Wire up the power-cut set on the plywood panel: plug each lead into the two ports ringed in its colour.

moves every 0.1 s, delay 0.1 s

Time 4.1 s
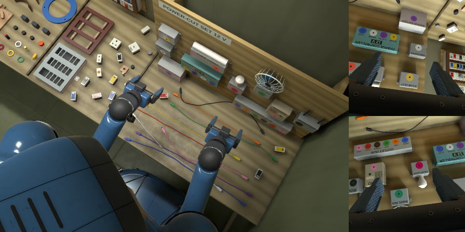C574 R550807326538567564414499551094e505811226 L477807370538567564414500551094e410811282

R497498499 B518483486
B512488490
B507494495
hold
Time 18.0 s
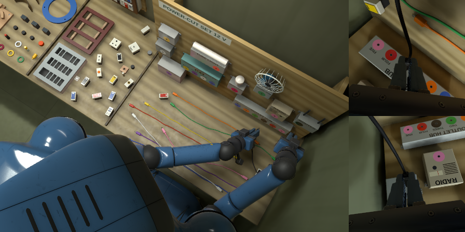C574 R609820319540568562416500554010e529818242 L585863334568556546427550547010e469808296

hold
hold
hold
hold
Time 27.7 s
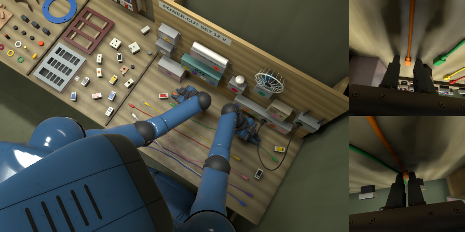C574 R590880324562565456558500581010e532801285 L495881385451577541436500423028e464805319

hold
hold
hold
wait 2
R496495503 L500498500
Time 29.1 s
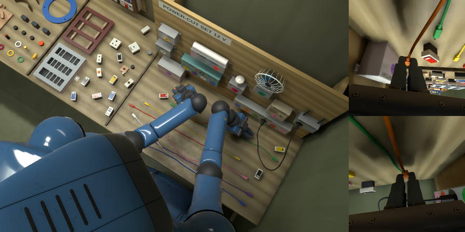C574 R581875331567567469542501591010e524808276 L496866385465577554416500445010e451814309

R497494505501483502500 L507472499499518501500
R496494506502482503500 L509473499500517500500
R496494506502481503500 L511474499500515500500
R496494505502481502500 L512474497499514501500
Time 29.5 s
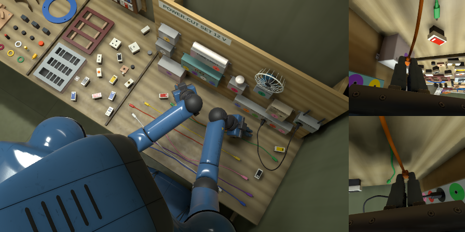C574 R579872334570571489515499599010e521814263 L500854385479577560405499468010e446816305

R495494505502482502500 L513473496499513500500
R494493505502482501500 L515473494500513500500
R493493505502482500500 L515473493500513500500
R492493505502481500500 L516471492500513500500
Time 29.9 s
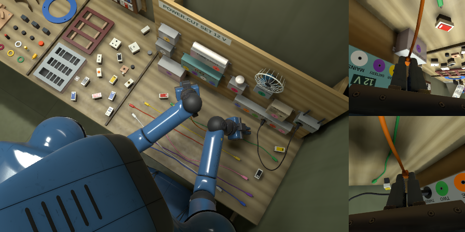C574 R577870336569572511488497599010e519818252 L506842382491577563401498488010e446816304

R491493505502481499500 L517470491500512500500
R490493505502482498500 L517469489500513500500
R490493505501482498500 L518467487500514499500
R489493505501481497500 L517466487500514499500
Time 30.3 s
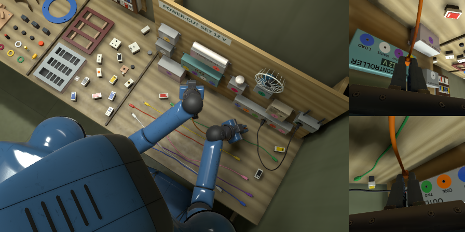C574 R573866338564570531460495592010e517820242 L514828377505577563400499509010e448816304

R488493506501482497500 L517466487500514499500
R489494506501482497500 L516467486501515500500
R490494506500482496500 L515467487501515500500
R491494506500481496500 L513470489500515499500
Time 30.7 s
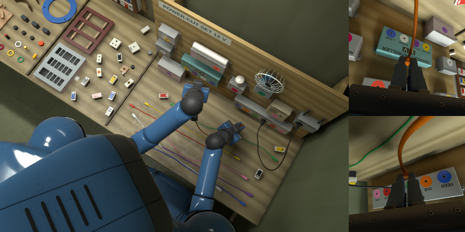C574 R568864341556567549436498577010e515820235 L521813371519577561405499531010e452814305

R493495507500482497500 L512474492500516499500
R496496508500483498500 L511480498501516500500
R500497508500484499500 L509488503500514500500
R504499509500490500500 L508494507500508500500
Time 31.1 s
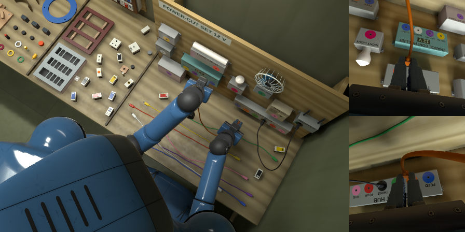C574 R566862344544565562418500558010e514820232 L525804370533576555415500552010e454813308

R506500511500496500500 L507498510500503500500
R504500507 L504500507
hold
L500499500
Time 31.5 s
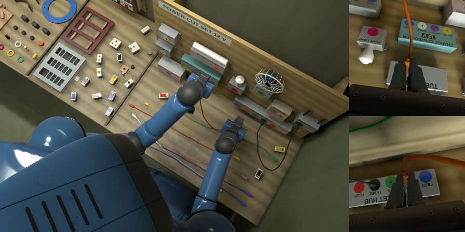C574 R568862347541565564416500555010e515820235 L527804373535577554416500554010e456812310

hold
hold
hold
R499500500
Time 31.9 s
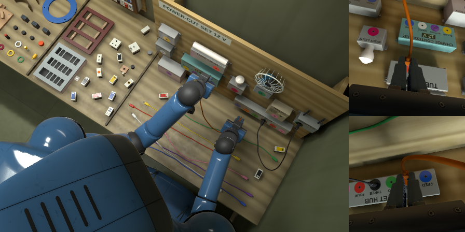C574 R568862347541565564416500555010e515820235 L527804372535576554416500554010e456812310

hold
hold
hold
R505500507 L505500505500500499500
R511500513500499500500 L510500511501500499500
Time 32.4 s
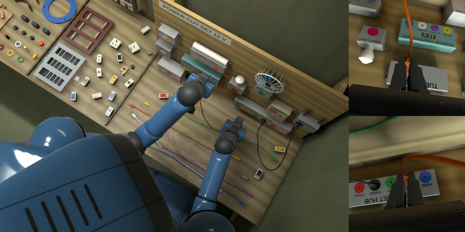C574 R567862347541565564416500555010e516820236 L528804373535576554416500554010e456812310

R512500514 L511501513
R509500513 L509501512
R506500511 L507500511
R505499509 L505499509
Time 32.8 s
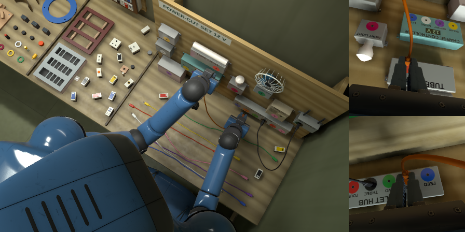C574 R572862353541565564416500554010e518820242 L532804378535576555416500554010e459810313

R505499508 L504499507
R505499507 L504499507
R505500508 L506499509
R507500510 L507499512
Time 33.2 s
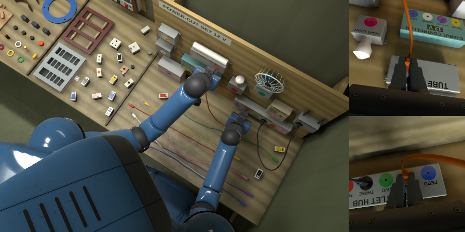C574 R574862356541566564416500554010e520819245 L533804380535577554416500554010e461808315

R508500513 L509500514
R509500515 L510500516
R508499514 L510500515
R508499513 L509500513
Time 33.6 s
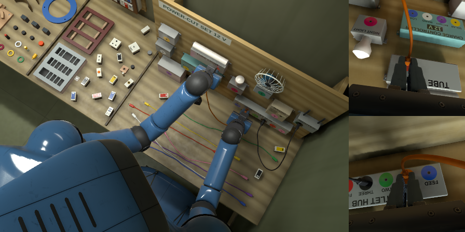C574 R574862356540567562416500554010e521819247 L534804381534578553416499554010e462807316

R503500506 L504501506
R499500500503500498500 L500501500
R498500499 L499501499
hold
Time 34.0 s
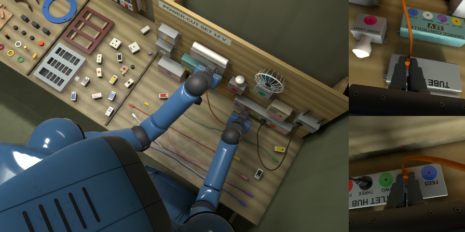C574 R574862356541565563416500554010e519819245 L534804381535576555416500554010e461809314

hold
hold
hold
R499499500
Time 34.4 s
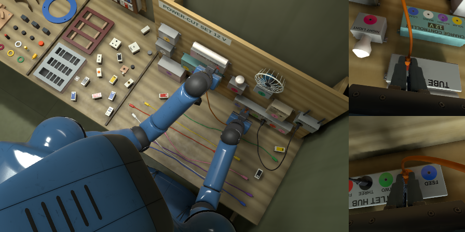C574 R574862356542565564416500554010e519819245 L534804381535576555416500554010e460809314

L499501499
hold
hold
R501499502 L501501501
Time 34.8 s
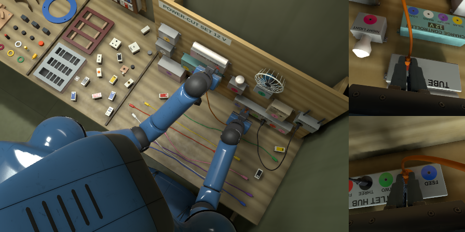C574 R574862356541565564416500554010e519819245 L534804381536575555416500554010e460809314

R502499505 L503501504
R505499509 L505501508
R507499513 L507501512
R510499516 L510501516
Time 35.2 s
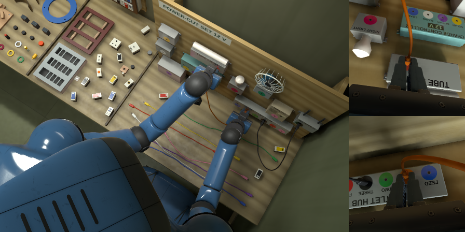C574 R574862356541566563416501554010e520819246 L534804381535576554416500554010e461808315

R512499520 L512501519
L512501519
R510500516 L510502516
R504500507 L504502506
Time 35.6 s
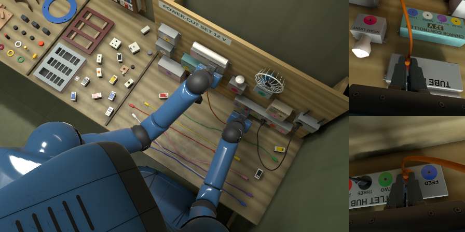C574 R574862357540567562416501554010e521818249 L534804381534578553416499554010e463806317

R498500498 L498502497503500497500
R497500497 L497501496
L498501497
hold
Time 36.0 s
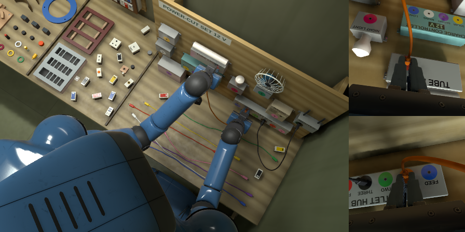C574 R574862357542565564416500554010e520819245 L534804381536575555416500554010e460809314

hold
R499500500 L499501499
R500500500500500500510 L499501499
R499500500500500500508
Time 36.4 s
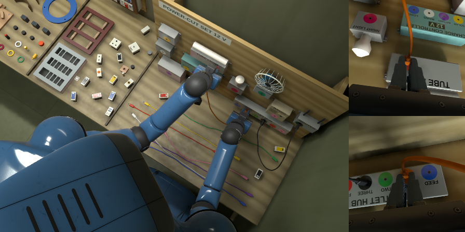C574 R574862356542565564416500554010e519819245 L534804381536575556416500554010e460809314

R499500500
L499501498
hold
R499499498
R498499496500500500482
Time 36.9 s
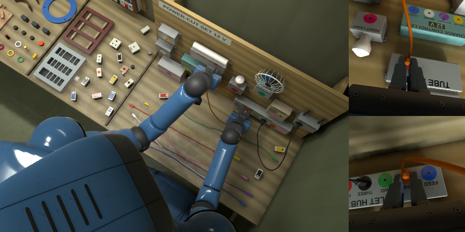C574 R574862356542565564416500554018e519819245 L534804381536575556416500554010e460809314

R498499496
hold
hold
hold
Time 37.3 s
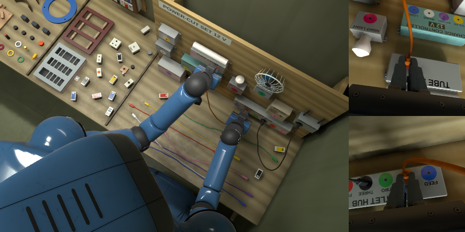C574 R574862356542565564416500554010e519819244 L534804381536575556416500554010e460809314

hold
R499499500 L499501499
R501499502 L500501501
R503499505 L502501503
R505499508 L504501507
R507499511 L506501510
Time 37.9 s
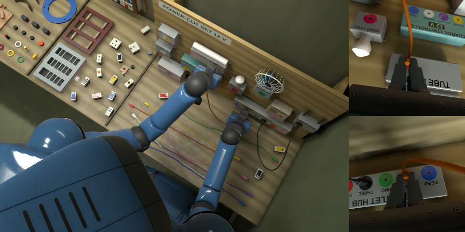C574 R574862356541566563416501554010e520819246 L534804381536576555416500554010e461808315

R509499514 L508501513
R511499517 L510501516
R512499519 L512501518
R512499519 L512501519
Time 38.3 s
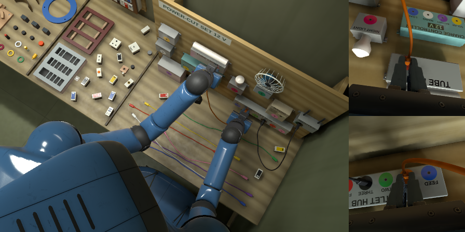C574 R574862356541567562416501554010e521818248 L534804381534578553416500554010e463807317

R510500517 L511501517
R504500507 L505502507
R498500497 L499502497
R497500496 L497501496
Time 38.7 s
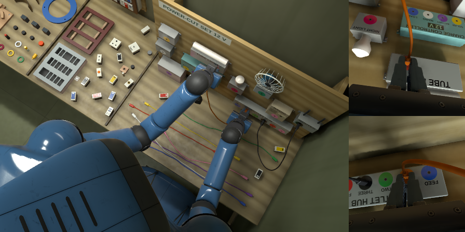C574 R574862356541566563416501554010e520819247 L534804381535577554416500554010e462807316

R497500497 L498501497
hold
hold
R499499499500500500500 L499499498500500500500 B501500500
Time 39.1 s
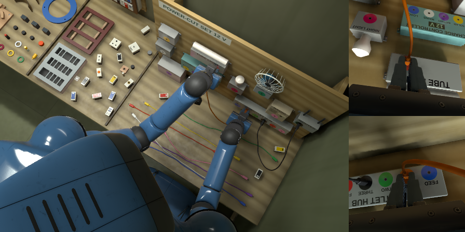C574 R574862356542564564416501554010e519819245 L534804381536575556416500554010e460809314

hold
hold
hold
R500499500500500500514 L499499499500500500514
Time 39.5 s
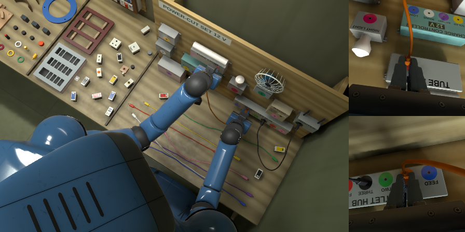C574 R574862356542565564416501555010e519819245 L534804381536575556416500554010e460809314

hold
hold
hold
L500499500
hold
